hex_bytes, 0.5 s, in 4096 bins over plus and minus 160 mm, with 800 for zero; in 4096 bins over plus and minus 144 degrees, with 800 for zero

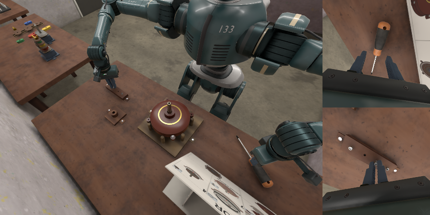R -316 582 565, 0 100 0, -100 0 -10, 8. L 304 547 142, 11 99 5, -96 12 -25, 50. Base. Camera 623, -7 82 57, 100 8 0

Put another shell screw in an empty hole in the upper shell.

B585A45417FF7FE6ADFFF8008008008008008008B3800800800
